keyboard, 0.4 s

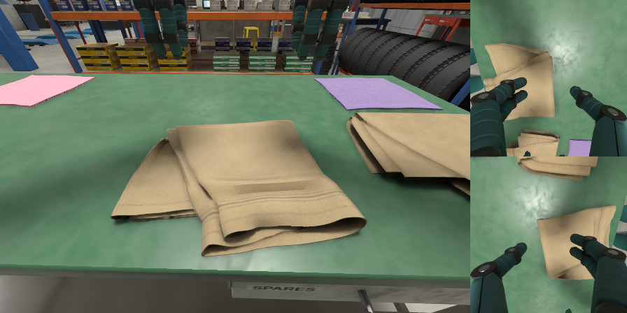R 105 44 324, 1 100 -1, 0 -1 -100, 68, tips 0 -43 146, 12 42 147, -12 42 146. L -91 43 328, 0 100 -1, 2 1 100, 68, tips 0 43 145, 12 -42 147, -12 -42 147. Base. Head 0 40. Camera 1040, 0 64 77, 100 0 0

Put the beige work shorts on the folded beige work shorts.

R> a7 f25 w5 k1 q1 L> f25 s1 k1 q2
